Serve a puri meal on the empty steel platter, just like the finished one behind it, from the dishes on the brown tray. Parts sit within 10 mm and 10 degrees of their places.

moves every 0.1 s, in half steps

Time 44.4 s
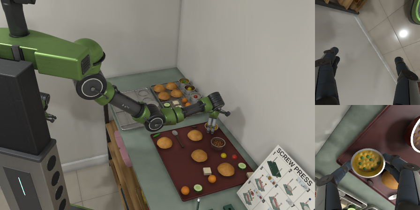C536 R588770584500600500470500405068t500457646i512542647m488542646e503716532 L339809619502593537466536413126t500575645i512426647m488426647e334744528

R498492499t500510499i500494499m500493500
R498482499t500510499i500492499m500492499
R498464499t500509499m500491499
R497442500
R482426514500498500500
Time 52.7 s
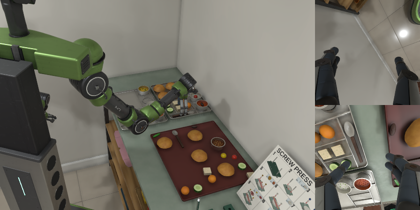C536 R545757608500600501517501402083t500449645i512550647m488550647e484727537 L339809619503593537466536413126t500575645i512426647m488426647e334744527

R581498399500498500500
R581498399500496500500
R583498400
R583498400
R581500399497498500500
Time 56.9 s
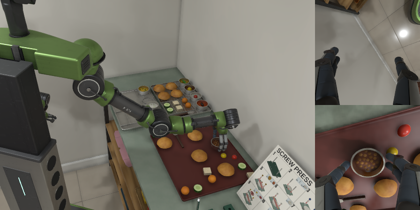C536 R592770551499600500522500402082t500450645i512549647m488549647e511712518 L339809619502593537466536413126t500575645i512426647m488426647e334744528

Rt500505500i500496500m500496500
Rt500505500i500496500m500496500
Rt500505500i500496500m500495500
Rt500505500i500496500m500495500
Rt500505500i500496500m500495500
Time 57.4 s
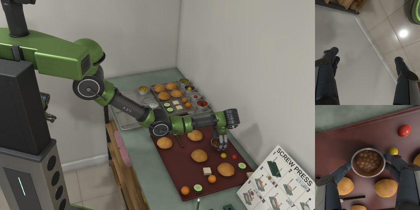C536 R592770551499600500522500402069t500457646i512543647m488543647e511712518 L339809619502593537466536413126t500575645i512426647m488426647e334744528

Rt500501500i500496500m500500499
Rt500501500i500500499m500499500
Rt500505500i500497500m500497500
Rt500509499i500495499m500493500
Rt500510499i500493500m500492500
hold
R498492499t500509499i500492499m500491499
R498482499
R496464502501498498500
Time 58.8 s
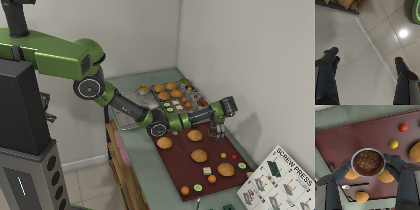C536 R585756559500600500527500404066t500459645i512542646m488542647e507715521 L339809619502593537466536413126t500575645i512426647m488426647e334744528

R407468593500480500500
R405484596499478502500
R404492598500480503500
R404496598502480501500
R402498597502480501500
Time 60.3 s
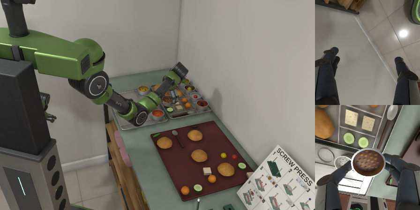C536 R525752623500600499567500426066t500459645i512542646m488542647e482723549 L339809619502593537466536413126t500575645i512426647m488426647e334744527

R405514596502480501500
R405518596503480500500
R405520596501480498500
R411516588501480498500
R422510577500484500500
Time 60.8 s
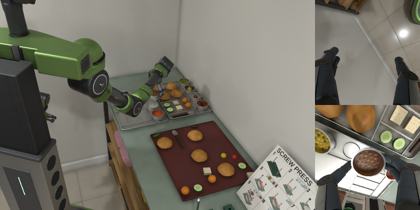C536 R504757644500600499578500438066t500459645i512542646m488542647e475718561 L339809619502593537466536413126t500575645i512426647m488426647e334744527

R441504558502488501500
R460500540502492501500
R476498522
hold
hold
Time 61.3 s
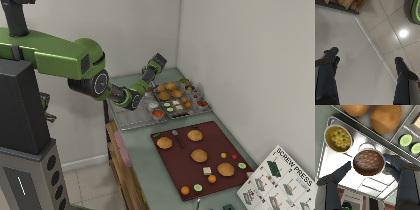C536 R496757653499600500582500442066t500459645i512542646m488542647e472715566 L339810619503593537466536413126t500575645i512426647m488426647e334744527

R498498499
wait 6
R500498497
hold
hold
R501516498
R503536500501498498500
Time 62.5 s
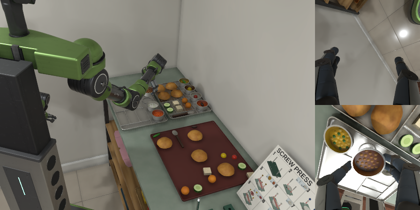C536 R496759653499600500582501442066t500459645i512542646m488542647e472715566 L339809619503593537466536413126t500575645i512426647m488426647e334744527

R501554498
R501556498
R500546497500500500500
R498532499
hold
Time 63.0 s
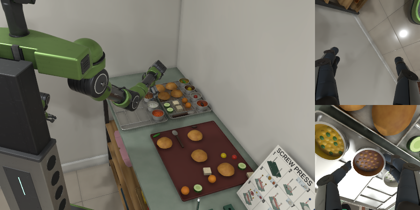C536 R496770653500600500582500443066t500459645i512542646m488542647e472715566 L339810619503593537466536413126t500575645i512426647m488426647e334744527

R498504499
hold
hold
R500500497t500505500i500497500m500496500
Rt500501500i500500501m500500501
Rt500499500i500502500m500502500
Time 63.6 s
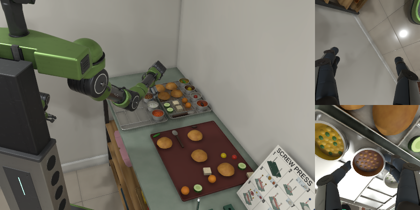C536 R496770653500600500582500443068t500457645i512543647m488543647e472715566 L339810619503593537466536413126t500575645i512426647m488426647e334744527

R501498498t500498500i500503500m500503500
Rt500497500i500504500m500504500
R501494498t500492500i500507500m500507500
R500492497t500492500i500505500m500505500
R498488499t500495500
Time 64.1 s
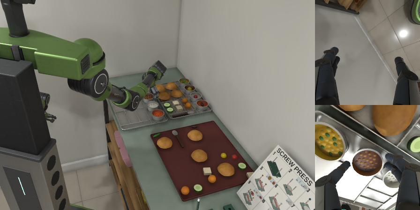C536 R496769654500600500582500443083t500449646i512549647m488549647e472715566 L339809619503593537466536413126t500575645i512426647m488426647e334744527

R497478498
R501466496
R514452478500504500500
R531444458500508500500
R553448433500512500500
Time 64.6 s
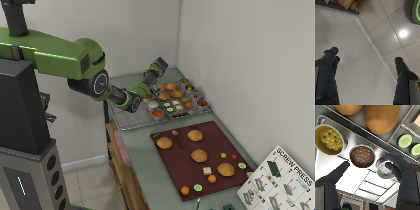C536 R500761650500600500580500441084t500448646i512550647m488549647e473716564 L339810619503593537466536413126t500575645i512426647m488426647e334744527

R568460413500514500500
R577476401500516500500
R581488396500518500500
R584494395497520500500
R584498395497520500500
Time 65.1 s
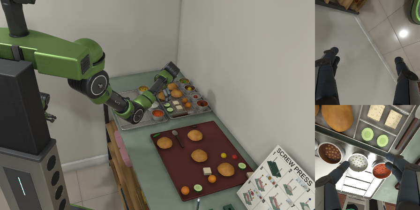C536 R515757631500600501573501432084t500448646i512550647m488549647e477724552 L339809619503593537466536413126t500575645i512426647m488426647e334744527

R583498397498518499500
R582500394500518500500
R584498395500518500500
R584500395500518500500
R583502397498518499500
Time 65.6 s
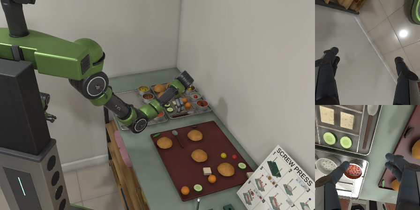C536 R535757606500600501562501421084t500448646i512550647m488549647e483727540 L339809619503593537466536413126t500575645i512426647m488426647e334744527

R583506397498518499500
R581510396498518499500
R581514396500518500500
R581516396500520500500
R580516400498518499500
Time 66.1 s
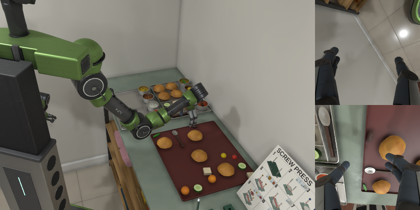C536 R554760584499600501550501413084t500448646i512550647m488550647e488728531 L339809619503593537466536413126t500575645i512426647m488426647e334744528

R572512411498516499500
R558508426498514499500
R541504446
R526500462500506500500
R513498480
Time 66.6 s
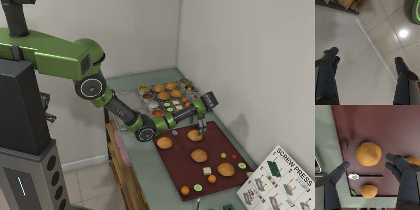C536 R564762571499600500543501410084t500448646i512550647m488550647e494726525 L339809619502593537466536413126t500575645i512426647m488426647e334744528

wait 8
R496498499
hold
hold
hold
R496508499500502497500t500497500i500503500m500504500
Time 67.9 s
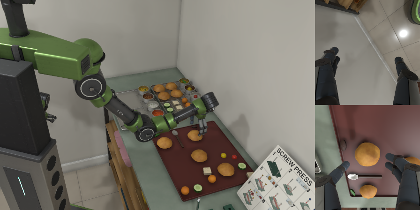C536 R565762570499600500543501410084t500448646i512550647m488550647e494726525 L339809619502593537466536413126t500575645i512426647m488426647e334744528

R496520499
R496538499t500498500i500503500m500503500
R496548499
R496550499
R496542499
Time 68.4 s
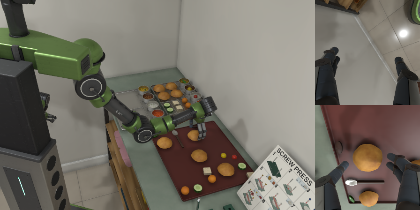C536 R564770571500600500542500409090t500446646i512553647m488553647e492727524 L339809619502593537466536413126t500575645i512426647m488426647e334744528

R498530499
R498518499
R498508499
hold
hold
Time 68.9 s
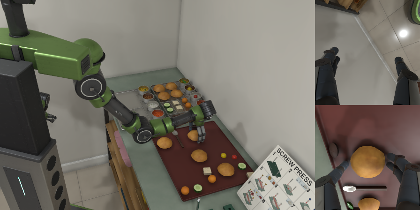C536 R564775571500600500542500409090t500446646i512553647m488553647e491728524 L339809619502593537466536413126t500575645i512426647m488426647e334744528

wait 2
Rt500505500i500495500m500496500
hold
Rt500505500i500495500m500496500
Rt500505500i500495500m500496500
Rt500505500i500495500m500496500
Rt500501500i500499500m500496500
Rt500502500i500499500m500499500
hold
R497492498t500503500i500498500
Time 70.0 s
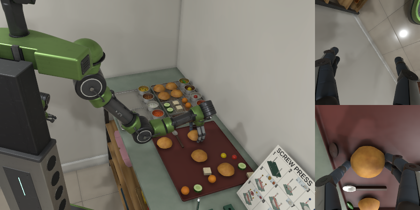C536 R564775571500600500542500409078t500452645i512547647m488548647e491728524 L339809619502593537466536413126t500575645i512426647m488426647e334744528

R497484498
R494468501m500499500
R490446507
R475430524500496500500
R451422545500492500500
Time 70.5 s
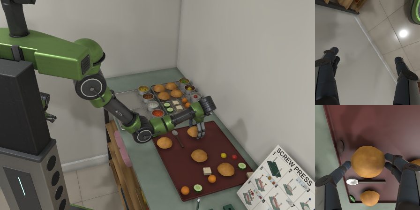C536 R563767572500600500543500409077t500453645i512547647m488548647e491728525 L339809619502593537466536413126t500575645i512426647m488426647e334744528

R429432564500490500500
R414448581500488500500
R407468587499486502500
R404484591499486502500
R401494591502486501500
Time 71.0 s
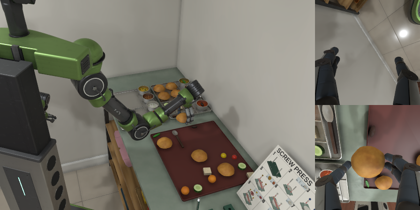C536 R546757589500600499551499414077t500453645i512547647m488548647e485729531 L339809619502593537466536413126t500575645i512426647m488426647e334744528

R401498591502486501500
R403498592502484501500
R402498594500484500500i500497500m500498500
R402498594500486500500
R402498594502486501500
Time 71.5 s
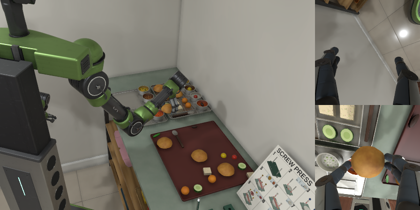C536 R525757609501600499560499420076t500453645i512546647m488547647e477730539 L339809619502593537466536413126t500575645i512426647m488426647e334744528

R401498591502486501500t500502500
R401498591502484501500
R403498592500484500500
R403498592500486500500
R403500592502486501500
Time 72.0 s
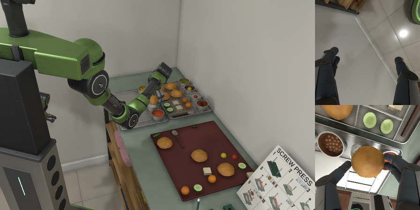C536 R506757628500600499568499426076t500453645i512546647m488547647e471728549 L339809619502593537466536413126t500575645i512426647m488426647e334744527

R403504592503486500500
R404510591503486500500
R404516591502486501500
R404522591502486501500
R404522591502484501500
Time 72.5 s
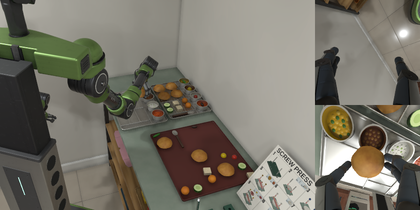C536 R483760650500600499576500435076t500453645i512546647m488547647e465722561 L339810619502593537466536413126t500575645i512426647m488426647e334744527

R410520583501486498500
R423512572501488498500
R442506554503492500500
R459502537502494501500
R476500519502496501500
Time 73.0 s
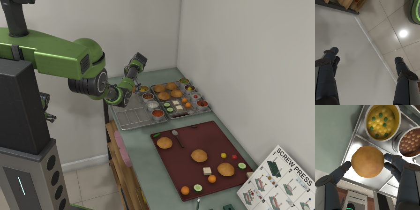C536 R468763665500600500581499441076t500454645i512546647m488547647e460714571 L339810619503593537466536413126t500575645i512426647m488426647e334744527

R488498509
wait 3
R500498497
hold
Rt500502500m500498500
hold
hold
Rt500503500
hold
R502498497
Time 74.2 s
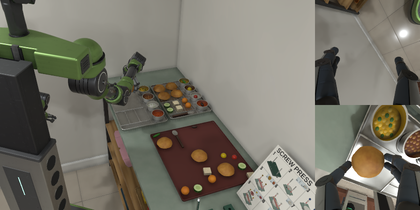C536 R466763666500600500582500442075t500454645i512546647m488546647e459713572 L339810619503593537466536413126t500575645i512426647m488426647e334744527

hold
hold
hold
R498516496
R496534495
R495552494
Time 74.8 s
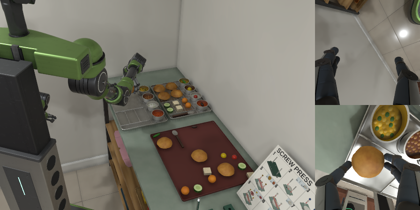C536 R466766666500600500582500442074t500454645i512546647m488546647e459714572 L339810619503593537466536413126t500575645i512426647m488426647e334744527

R495554496
R497546498
R500530497
R500514497
hold
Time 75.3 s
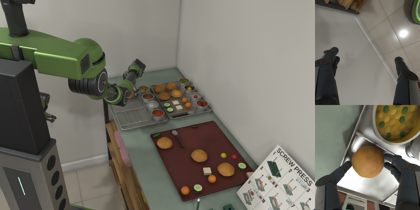C536 R466775666500600500582500442074t500455645i512546647m488546647e459714572 L339810619503593537466536413126t500575645i512426647m488426647e334744527

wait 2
R500500497t500501500m500499500
Rt500499500i500500501m500500501
Rt500498500i500502500m500502500
R500498497t500497500i500503500m500503500
R500494497t500497500i500503500m500503500
R501490498i500503500m500501500
R501478498
